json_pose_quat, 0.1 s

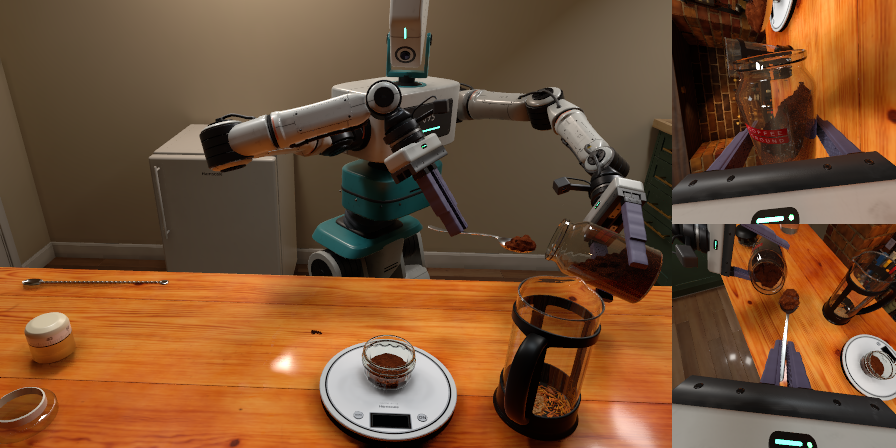R 459 -303 153, 60 14 -79, 22 -98 -1, 10. L 703 -195 113, 48 -76 -44, -37 28 -88, 96. Camera 900 -991 524, -67 61 -42, 67 74 0
{"right": {"position": [0.459, -0.303, 0.153], "rotation": [0.039, -0.939, -0.104, -0.324], "gripper": 0.010}, "left": {"position": [0.703, -0.195, 0.113], "rotation": [0.103, -0.304, 0.793, -0.518], "gripper": 0.096}}

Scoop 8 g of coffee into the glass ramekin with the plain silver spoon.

{"right": {"position": [0.464, -0.332, 0.147], "rotation": [0.015, -0.945, -0.039, -0.324], "gripper": 0.000}, "left": {"position": [0.703, -0.195, 0.114], "gripper": 0.085}}
